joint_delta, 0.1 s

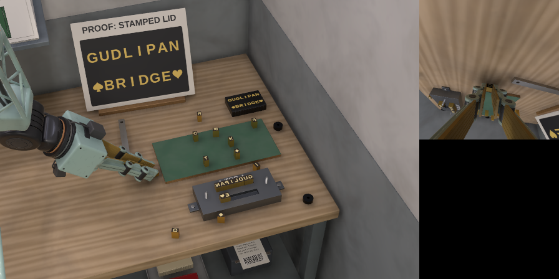R joints -45 40 119 -83 44 -29, 705 342 29, 61 -37 -70, 52 86 0, 15. Torso joints 17. Base. Camera 30 -366 1077, 57 43 -70, 59 -81 -1

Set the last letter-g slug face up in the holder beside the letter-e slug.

R500492499509501488485 B500500500
